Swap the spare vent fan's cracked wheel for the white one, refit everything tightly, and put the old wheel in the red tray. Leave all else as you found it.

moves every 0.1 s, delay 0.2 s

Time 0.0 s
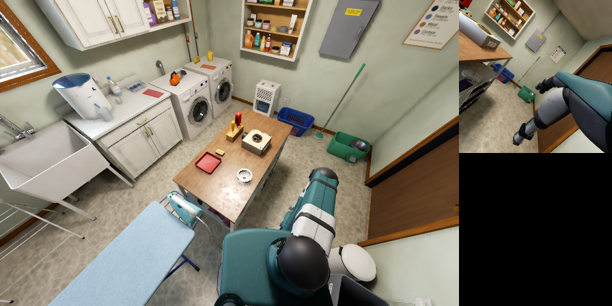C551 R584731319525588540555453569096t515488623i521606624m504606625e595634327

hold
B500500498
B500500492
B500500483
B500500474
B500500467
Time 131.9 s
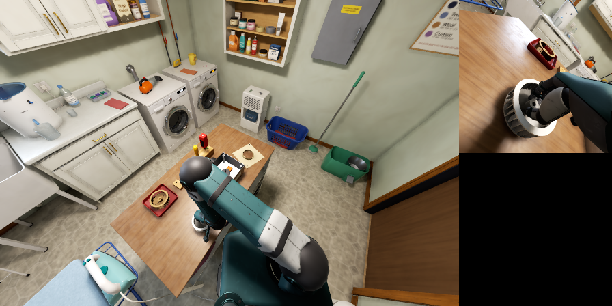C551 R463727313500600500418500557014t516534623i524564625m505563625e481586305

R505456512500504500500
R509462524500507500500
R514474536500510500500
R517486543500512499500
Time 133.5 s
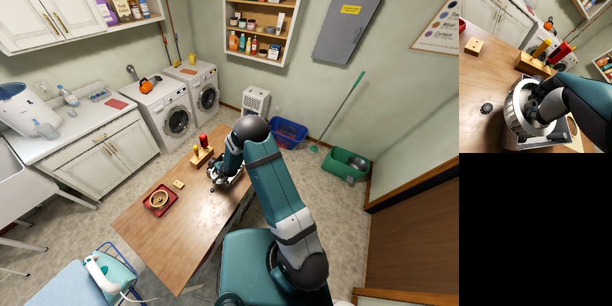C551 R488705379500600500459500591013t516534623i525563625m505562625e517570325

R514502533501505500500t500520492i497488496
R510505522501503500500
R506503511
hold
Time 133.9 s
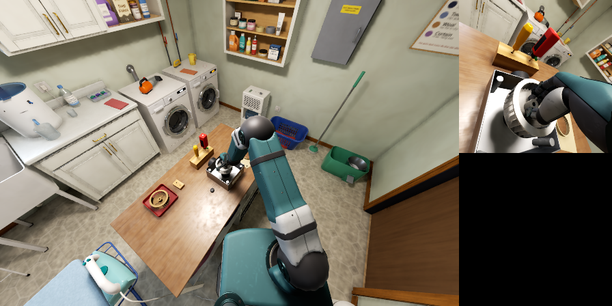C551 R494706394500600500466500594014t516534623i524563625m505562625e521575330

hold
hold
R501510499
R501519499
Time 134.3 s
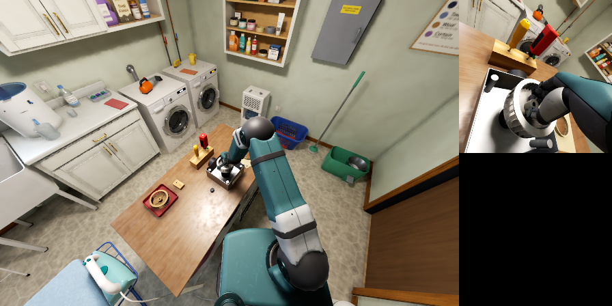C551 R494706395500600500466500594014t516534623i524563625m505562625e521575330

R500520499t499520493m501489495
R500517500
R500512499
R500508499
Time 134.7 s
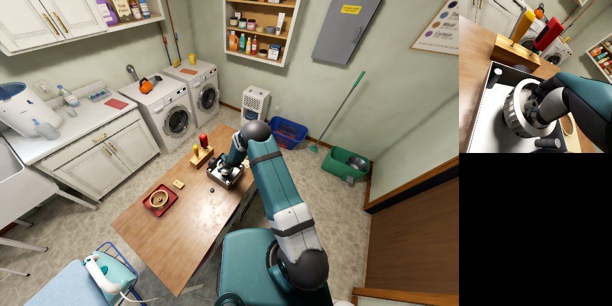C551 R495714394500600500466500594014t515533623i524563625m506563625e521582333

R500504500
hold
Rt502522491i498490496
hold
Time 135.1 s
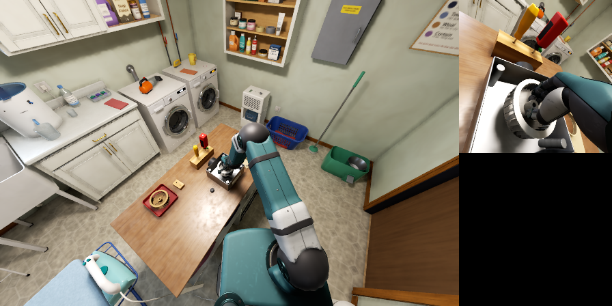C551 R495716394500600500466500594014t513533624i524562625m507562625e520584334

R500501500
R500506500
R500512500t503521492
R500514500
